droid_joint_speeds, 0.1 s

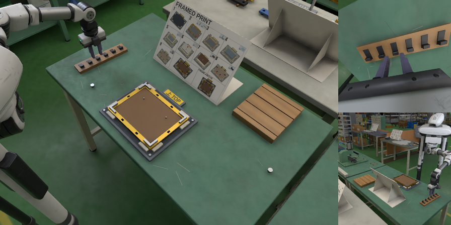R joints -42 100 114 76 73 70 -84, 841 75 59, -1 -1 -100, 82 -58 0, 29. Torso joints 672. Base. Camera -31 -544 931, 58 17 -80, 29 -96 1

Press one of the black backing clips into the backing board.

[0.01, -0.01, 0.00, -0.01, 0.00, 0.00, 0.01, 0.73, 0.000, 0.000, 0.000, 0.00]
